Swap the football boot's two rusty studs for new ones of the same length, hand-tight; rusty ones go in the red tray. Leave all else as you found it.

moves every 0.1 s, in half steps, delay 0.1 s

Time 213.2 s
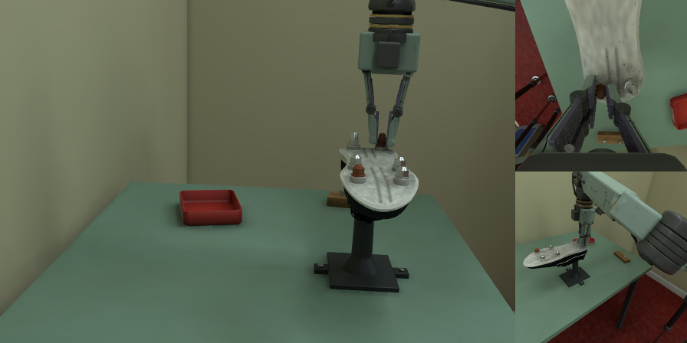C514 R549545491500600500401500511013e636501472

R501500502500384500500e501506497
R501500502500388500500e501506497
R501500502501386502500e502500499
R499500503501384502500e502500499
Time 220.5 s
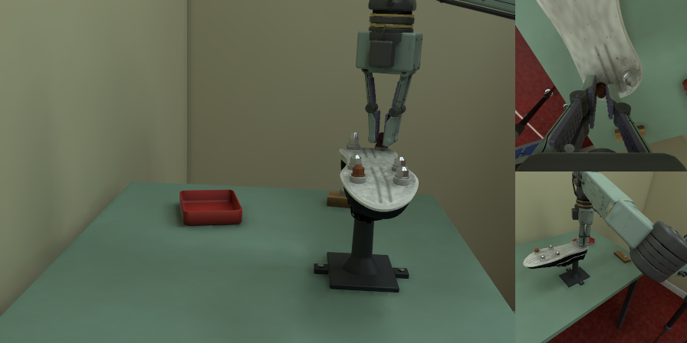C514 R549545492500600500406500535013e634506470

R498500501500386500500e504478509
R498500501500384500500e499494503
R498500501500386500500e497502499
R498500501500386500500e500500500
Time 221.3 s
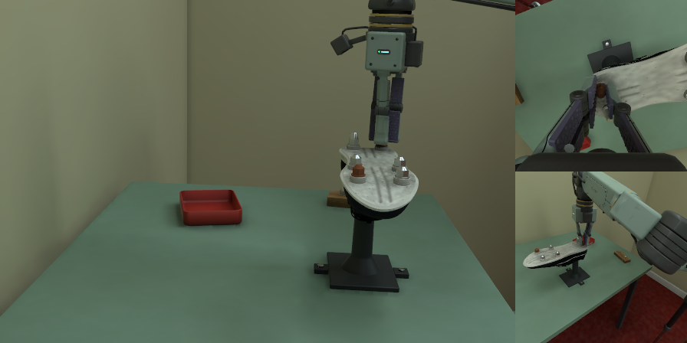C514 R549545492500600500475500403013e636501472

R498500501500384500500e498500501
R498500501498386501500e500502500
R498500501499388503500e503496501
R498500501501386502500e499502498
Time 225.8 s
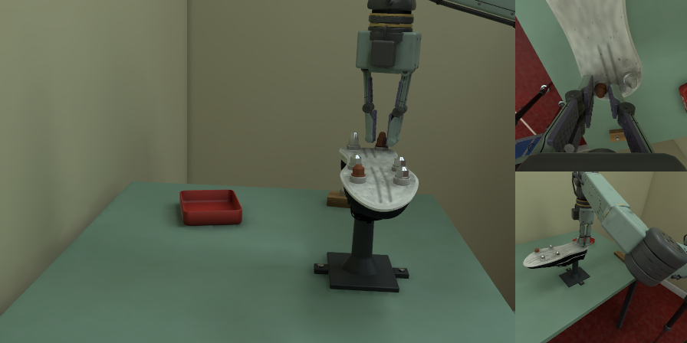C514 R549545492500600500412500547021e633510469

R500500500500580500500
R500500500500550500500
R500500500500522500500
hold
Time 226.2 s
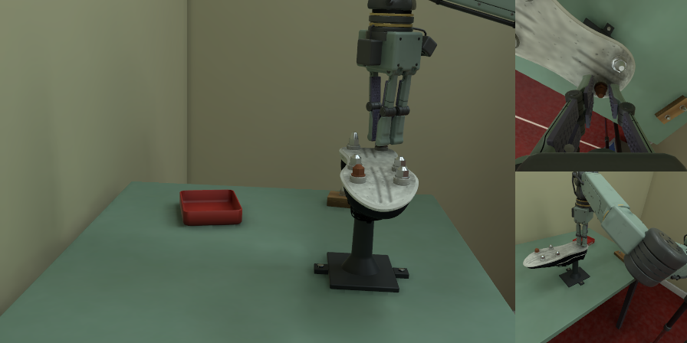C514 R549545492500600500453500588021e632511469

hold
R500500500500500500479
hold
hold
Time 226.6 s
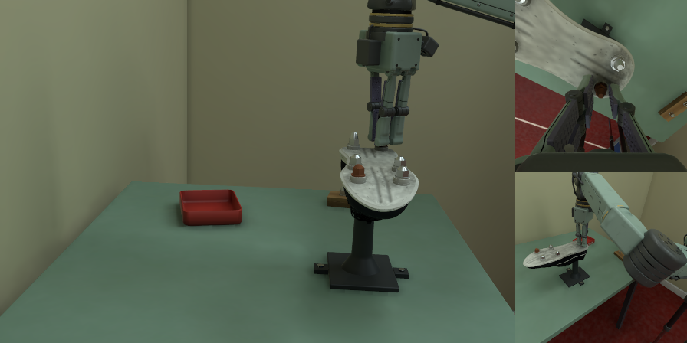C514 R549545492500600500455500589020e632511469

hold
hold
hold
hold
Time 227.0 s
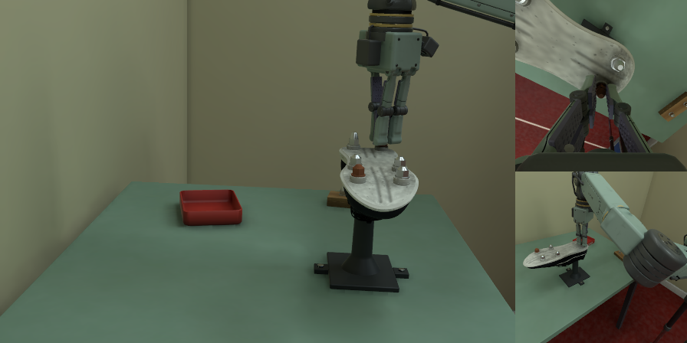C514 R549545492500600500455500589013e632511469

hold
R500500500500474500500
R500498500500430500500
R500498500500398500500e514460514
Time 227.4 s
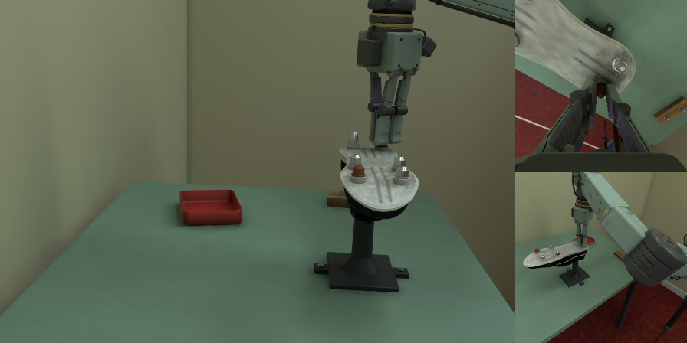C514 R549545492500600500443500582013e633510469

R500498500500388500500
R500500500500386500500
R500498500500386500500e505480509
R498498501500386500500e501490504
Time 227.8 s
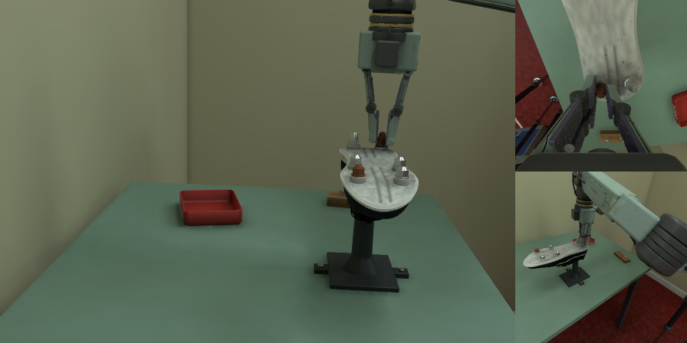C514 R549545492500600500401500514013e635502472

R498498501500386500500e497502499
R498498501500386500500e503496501
R498500501500388500500e499504498
R498500501500384500500e501496502
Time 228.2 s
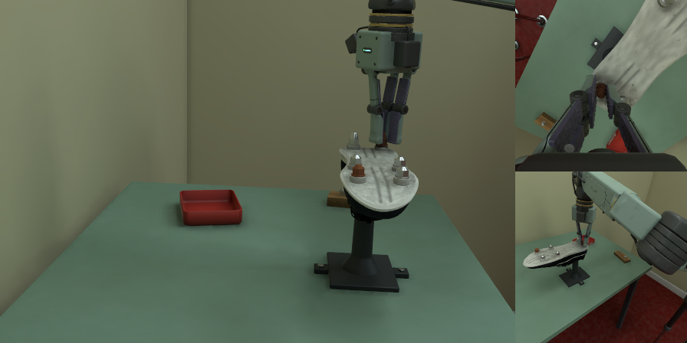C514 R549545492500600500416500445013e636501472

R498498501500384500500e500502500
R498498501500384500500e499504498
R498498501501388502500e499504498
R498498501499384503500e502500499
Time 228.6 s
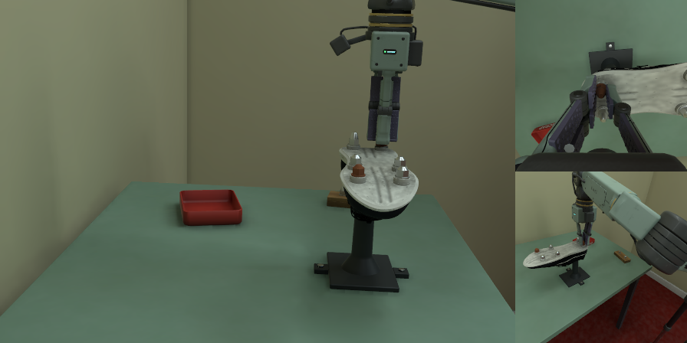C514 R549545492501600500496500400013e635501472

R498500501498386501500e500500500
R498500501500386500500e500498500
R498498501501386502500e501496502
R498498501501384502500e499506498
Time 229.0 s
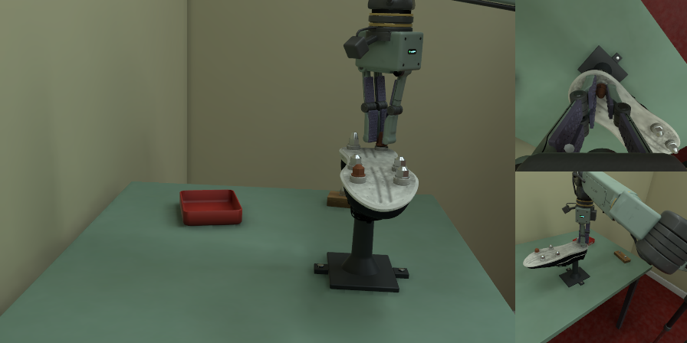C514 R549545492500600500572500430013e635501472

R498498501500388500500e500500500
R497498499500386500500e499502498
R500500500498384501500e503496501
R500500500498386501500e500500500
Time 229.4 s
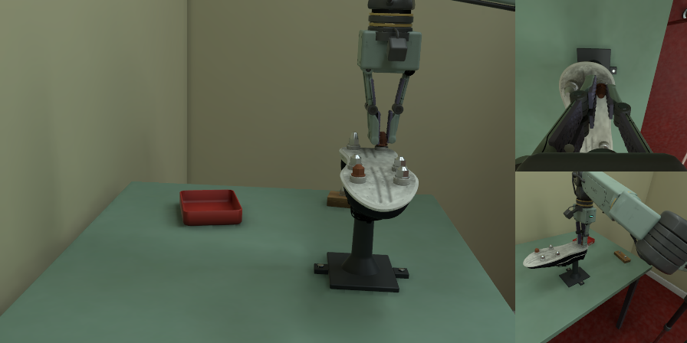C514 R549545492500600500600500506013e635501472

R500498500500386500500e501494504
R500498500500398500500
R500500500498422501500
R500500500500450500500
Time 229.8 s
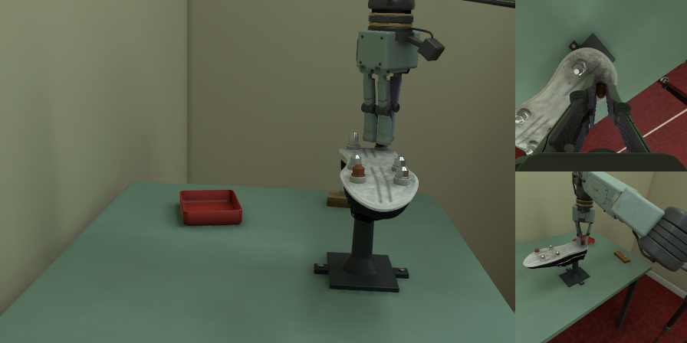C514 R549545492500600500567500574013e636499473

R500500500500478500500
hold
hold
R500500500500500500510
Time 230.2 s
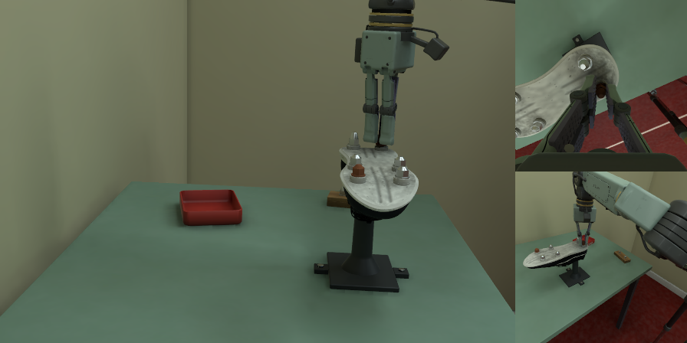C514 R549545492500600500555500584013e637496475

R500500500500500500508
hold
hold
R500500500500508500500
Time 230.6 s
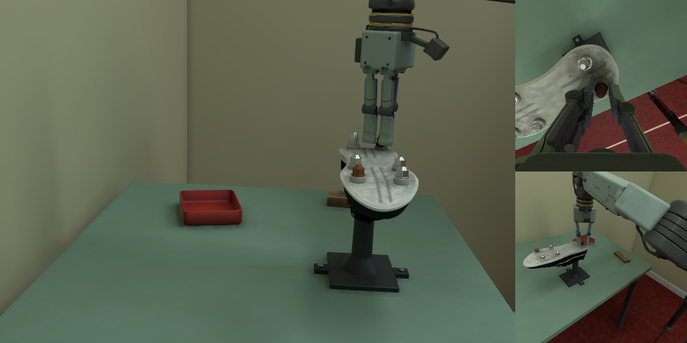C514 R549545492500600500555500584021e637497475

R500500500500546500500
R500500500500588500500e489538481
R500500500500608500500
R500500500500614500500
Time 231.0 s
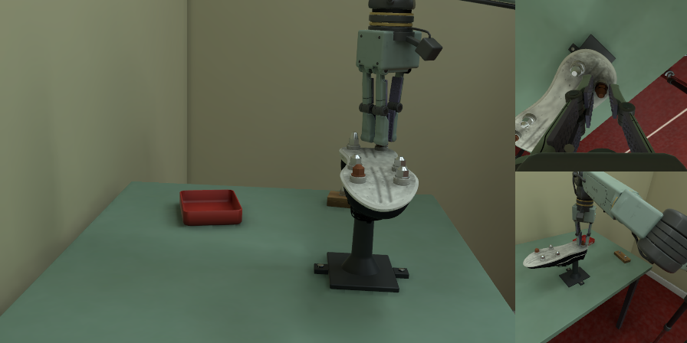C514 R549544492500600500584500554021e636500473

R500500500500614500500
R498500501500616500500
R500500500500614500500e489522493
R500500500500614500500e495508498
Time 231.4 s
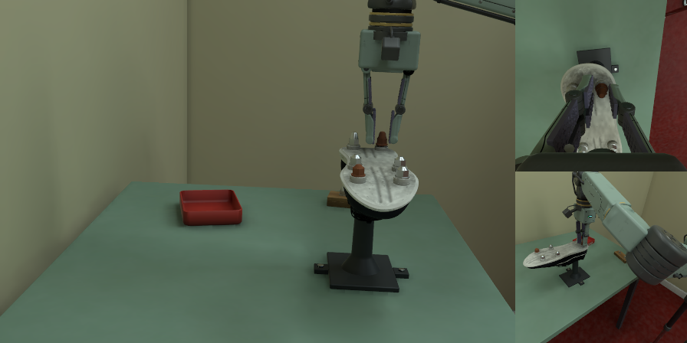C514 R549544492500600500596500473021e633509470

R500500500498614501500e501496502
R500500500498616501500e501496502
R500500500500616500500e497506499
R500500500500614500500e498500501
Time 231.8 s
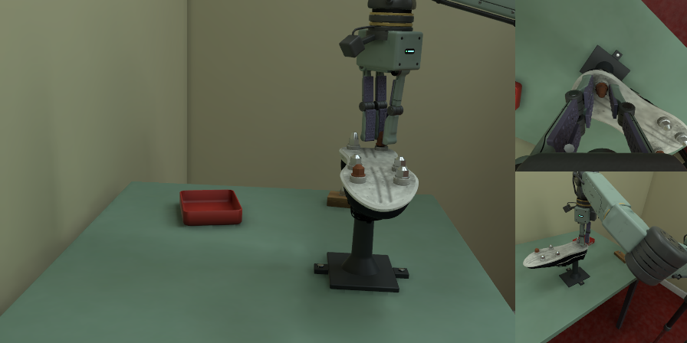C514 R549544492500600500544500410021e633509469

R500500500500612500500e500500500
R500500500500614500500e501494502
R500500500500614500500
R500500500500612500500e500498500
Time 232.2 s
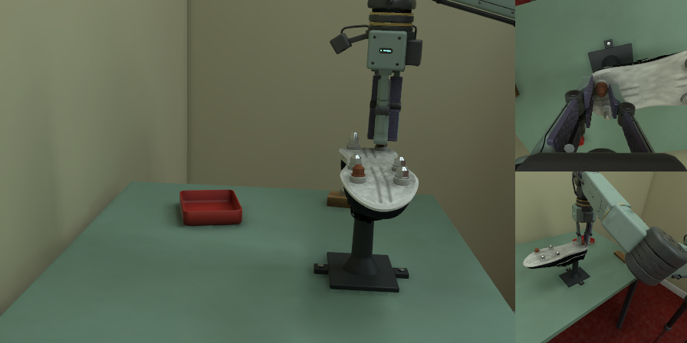C514 R549544492500600500462500407021e633509469

R500500500500614500500
R500500500500614500500e503492503
R500502500500616500500
R499498498498612501500e501496502
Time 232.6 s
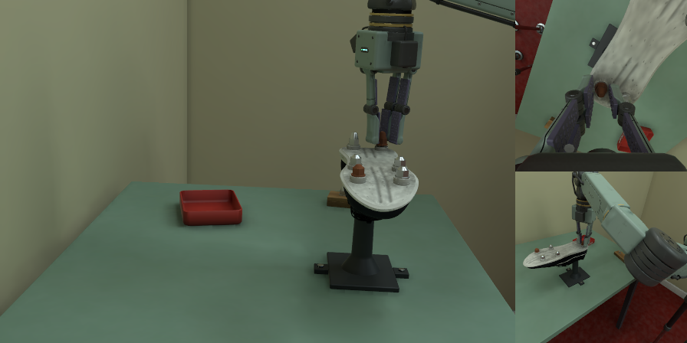C514 R549545492500600500406500465021e633510469

R500500500500616500500e500498500
R500500500499616498500e501492502
R500500500500614500500e500500500
R500500500500610500500e497510497
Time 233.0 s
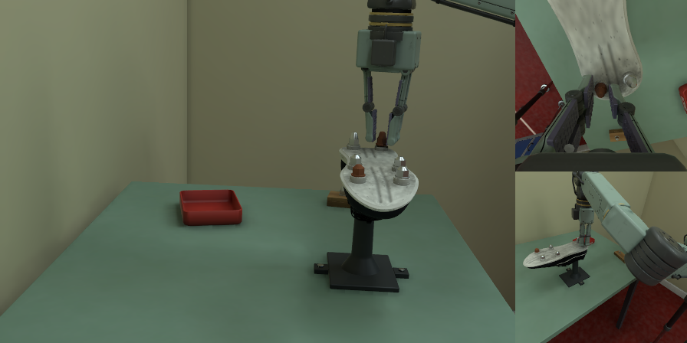C514 R549544492500600500412500547021e633509469

R500500500500590500500e500500500
R500500500500568500500e503490503
R500500500500538500500
hold
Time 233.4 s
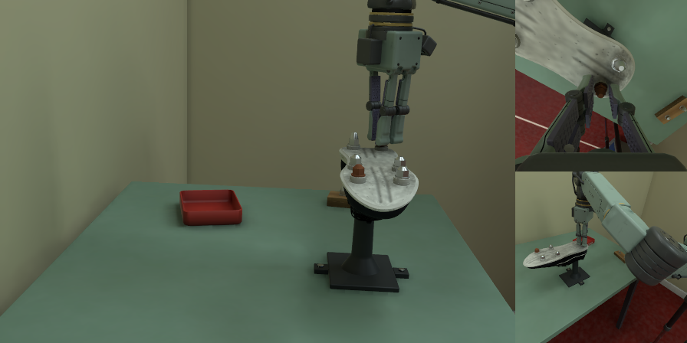C514 R549544492500600500453500588021e633509469

hold
R500500500500500500479
hold
hold
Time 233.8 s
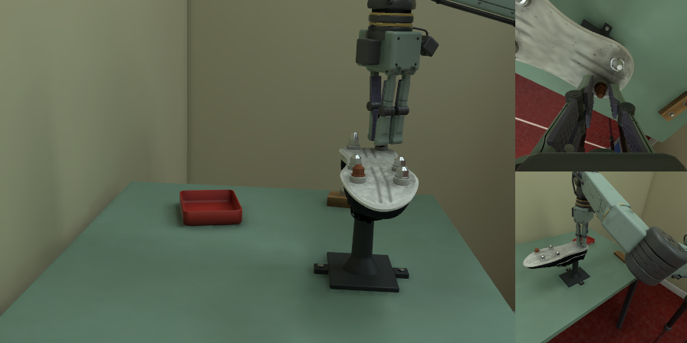C514 R549544492500600500455500589020e633509469

hold
hold
hold
R500500500500492500500
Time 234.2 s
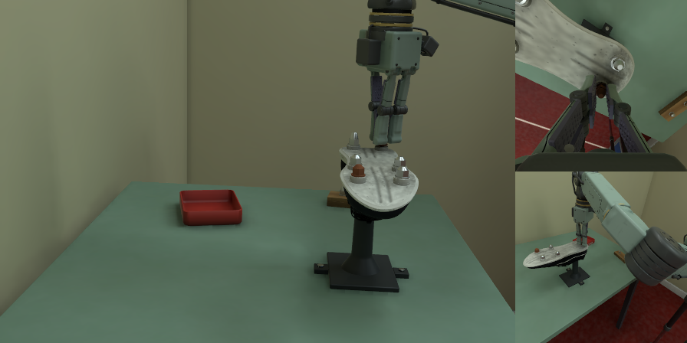C514 R549545492500600500455500589013e633509469

R500500500500452500500
R500500500500410500500
R500500500500392500500
R500500500500386500500e513456518
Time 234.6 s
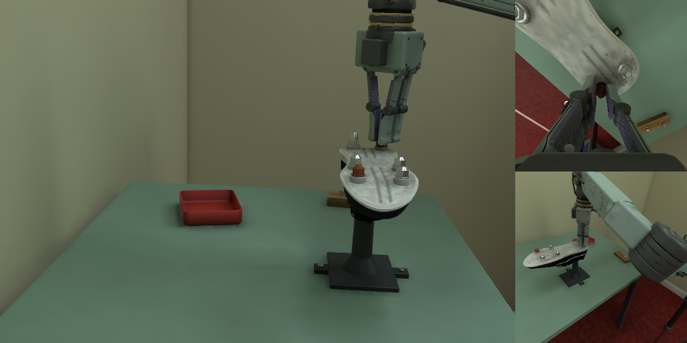C514 R549545492500600500421500562013e634507470

R500500500500386500500e505478509
R500500500500384500500
R498500501500384500500e500500500
R498500501500384500500e497504499
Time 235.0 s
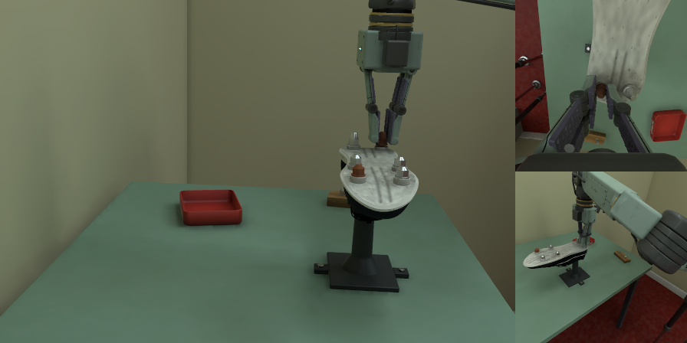C514 R549544492500600500401500483013e636501473

R498500501500386500500e497508497
R498500501500386500500e500498500
R498500501500384500500e500502500
R498500501501386502500e503496501
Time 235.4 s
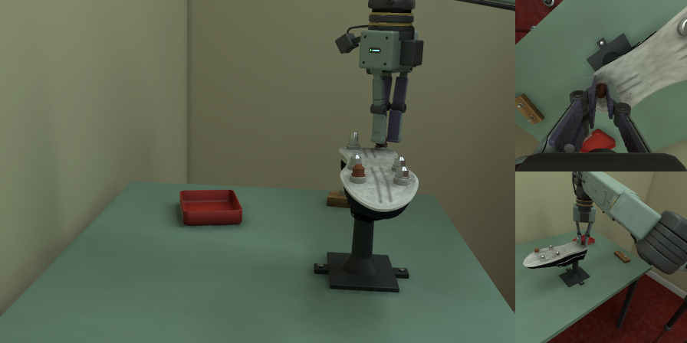C514 R549544492500600500447500415013e635501472

R498500501501388502500e500500500
R498500501500386500500e497506497
R498500501500388500500e497504499
R498500501501386502500e500502500
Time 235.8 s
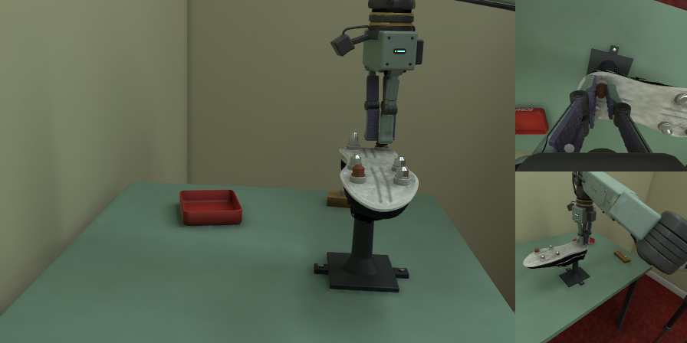C514 R549544492501600500527500404013e635501472

R498500501499386503500e503498501
R498500501500384500500e500500500
R497500499500386500500e500498500
R497500499500386500500e499506496
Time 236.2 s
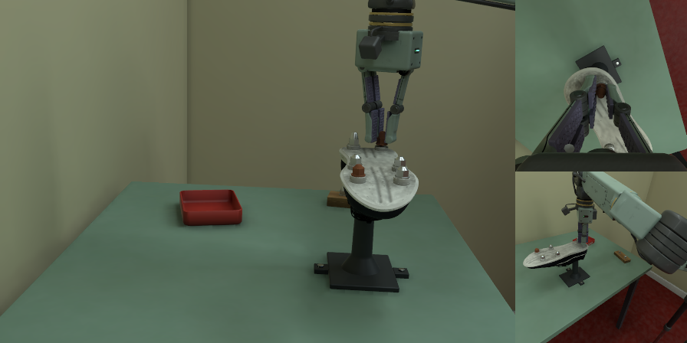C514 R549544492500600500585500447013e635501473

R498500501498384501500e503498501
R500500500498386501500e502502499
R500500500498384501500e503494503
R499500498500390500500
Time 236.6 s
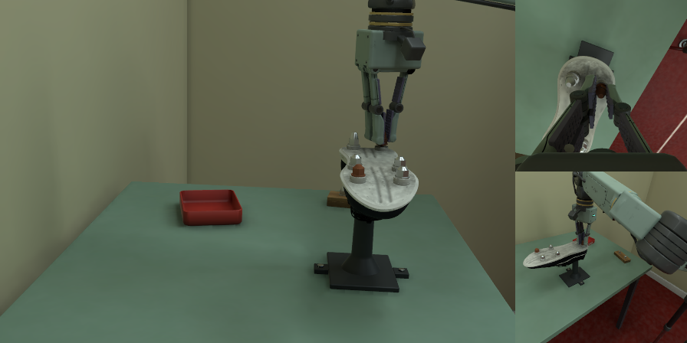C514 R549544492500600500593500537013e635501472

R500500500500408500500
R500500500498434501500e505486507
R500500500498464501500
R500500500500488500500
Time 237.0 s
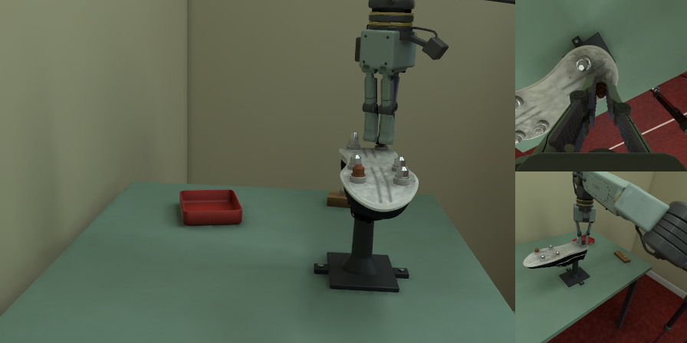C514 R549544492500600500556500583013e637497474

R500500500500498500500
hold
R500500500500500500510
R500500500500500500508
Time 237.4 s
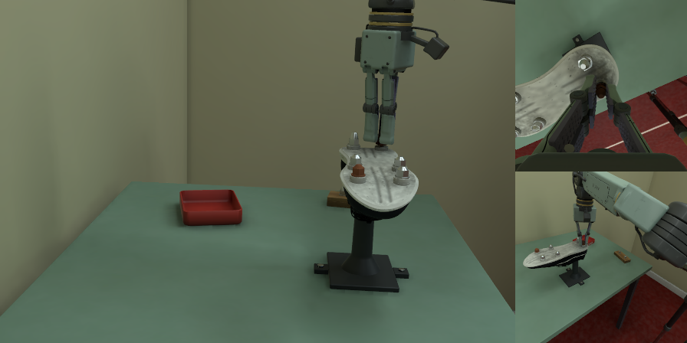C514 R549544492500600500554500584013e637497474

hold
hold
R500500500500508500500
R500500500500546500500
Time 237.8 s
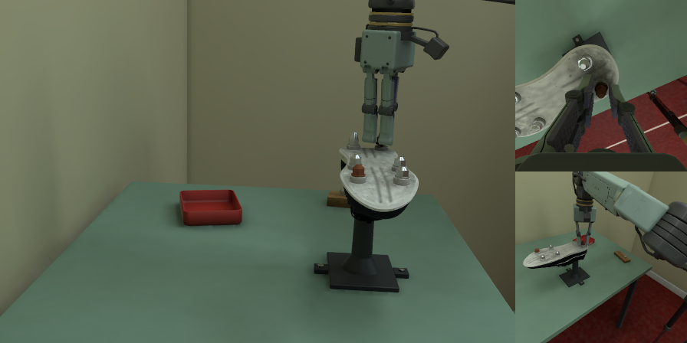C514 R549544492500600500555500584021e637497474

R500500500500590500500
R500500500500612500500e486546480
R500500500500612500500
R500500500500614500500
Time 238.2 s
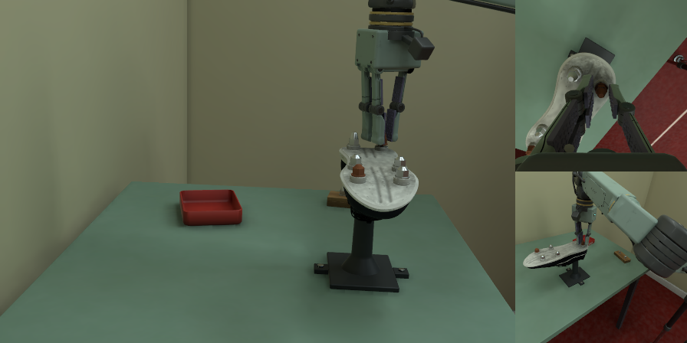C514 R549544492500600500594500535021e635503472

R500500500500616500500
R500500500500614500500e494512496
R500502500500614500500
R500500500498614501500e501494502
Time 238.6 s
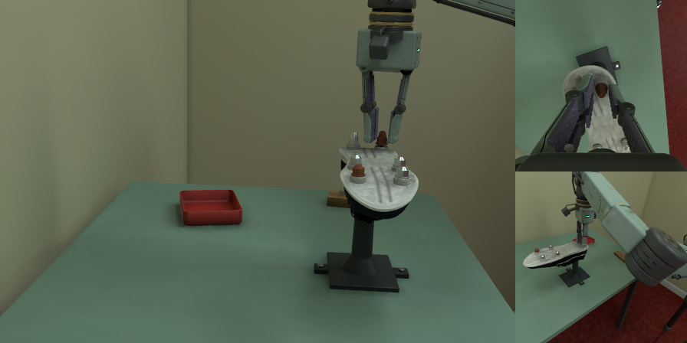C514 R549544492500600500589500453021e633510469

R500500500500614500500
R500498500500614500500e501496502
R498502501500614500500e498500501
R500500500498616501500e503492503
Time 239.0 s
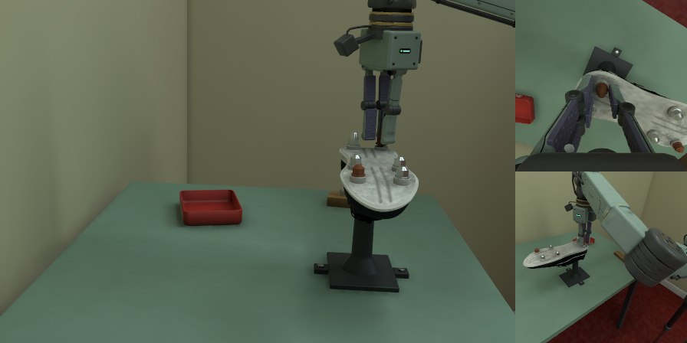C514 R549544492500600500525500403021e632510469

R500500500500614500500e500498500
R499500498500614500500e497504499
R500500500500614500500e500500500
R500500500500616500500e500500500
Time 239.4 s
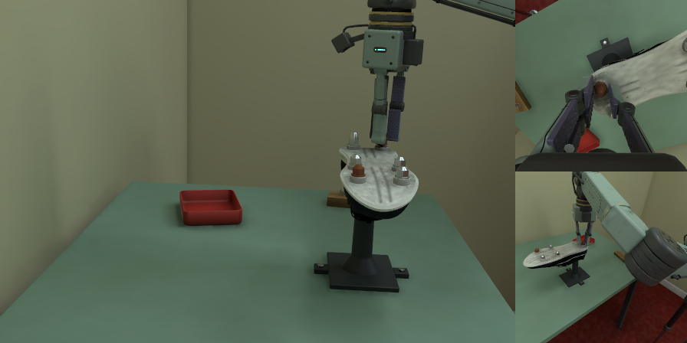C514 R549544492500600500445500416021e632510469

R500500500500616500500e501494502
R500500500500614500500
R500500500500616500500e500500500
R500500500500614500500e498500501
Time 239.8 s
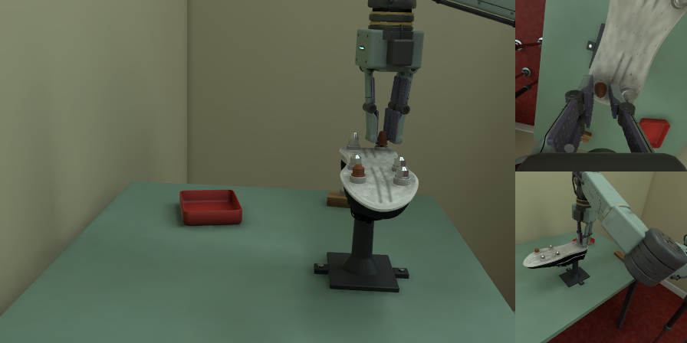C514 R549544492500600500401500486021e632510469

R500500500500612500500e503490503
R500500500500612500500
R500500500500610500500e497504499
R500502500500590500500e503492503
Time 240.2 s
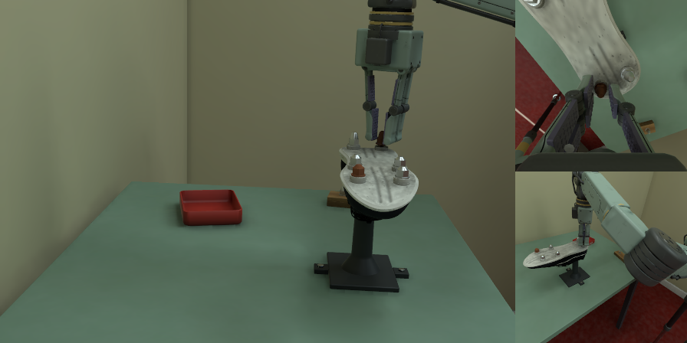C514 R549544492500600500423499564021e632510469

R500500500498566501500
R500498500500536500500
R500500500
hold
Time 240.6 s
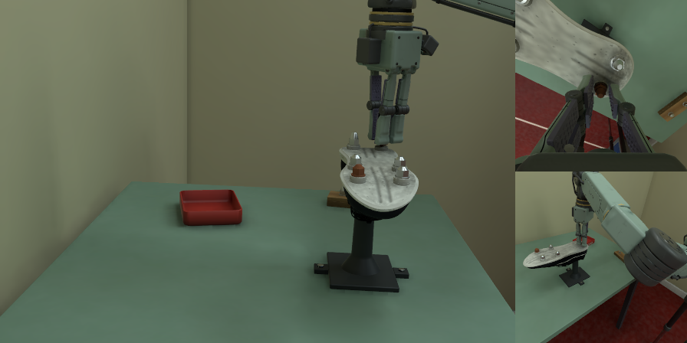C514 R549544492500600500455500589021e632510469

R500500500498500501479
R500500500
hold
hold
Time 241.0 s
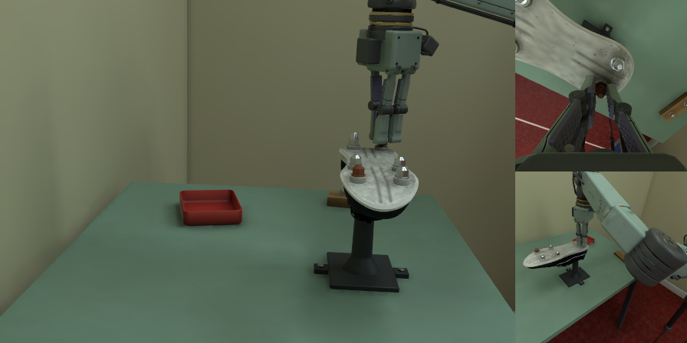C514 R549544492500600500455500589014e632510469

hold
hold
R500500500500492500500
R500500500500454500500
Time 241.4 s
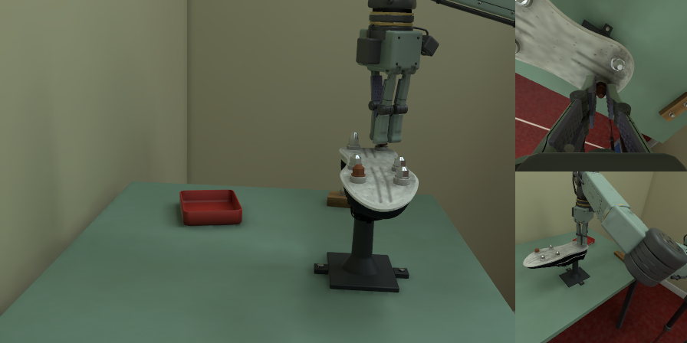C514 R549544492499600500455500589013e632510469

R500498500500410500500
R500498500500388500500e514458514
R500498500500386500500
R500498500500386500500e509472512
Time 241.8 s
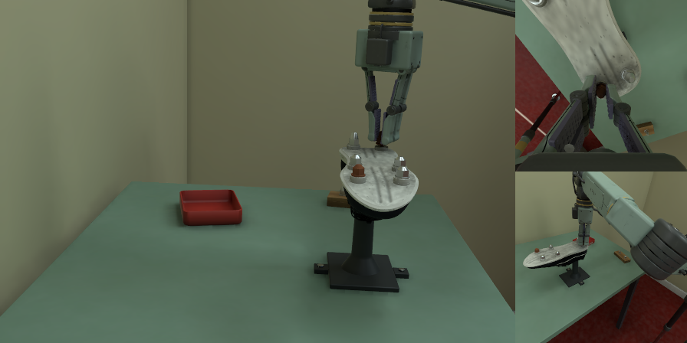C514 R549544492500600500411500545013e634505471

R500498500500384500500e505486507
R498498501501386502500e501498502
R499498503501386502500e503496501
R498498501501388502500e499506496
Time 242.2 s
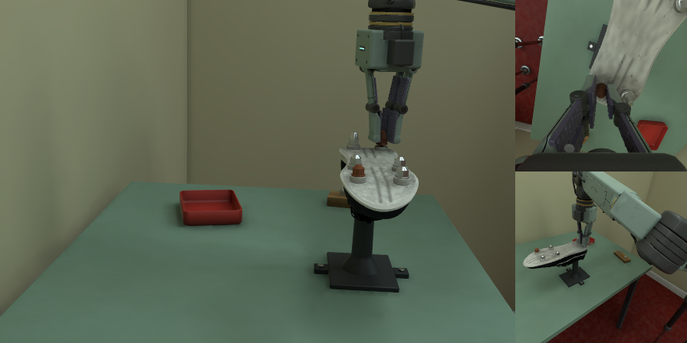C514 R549544492500600500407500463013e635501473

R498496501500386500500e500498500
R498496501500386500500e497502499
R498496501499384503500e503494503
R498496501499386503500e502502499
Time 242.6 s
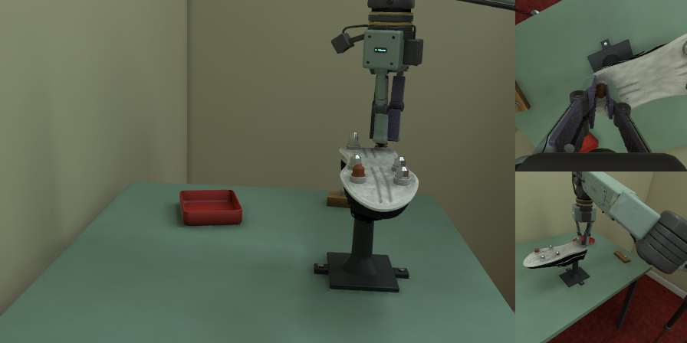C514 R549544492501600500456500410013e635501472

R498496501501384502500e500500500
R498496501501388502500e497502499
R498496501498386501500e501496502
R498494501498384501500e499496503
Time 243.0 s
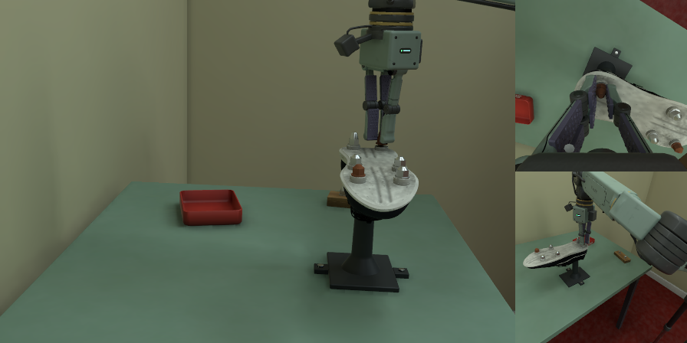C514 R549544492500600500546500411013e635501472

R498494501498386501500e501492504
R498494501499386503500e501496502
R497494499499386503500e499504498
R497494499500384500500e500500500
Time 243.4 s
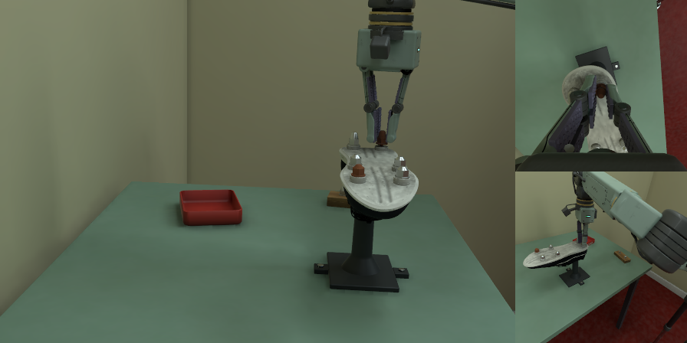C514 R549544492500600500597500474013e636500473

R499494498500388500500e499496503
R500496500498416501500e499504498
R500500500498450501500
R500502500500476500500
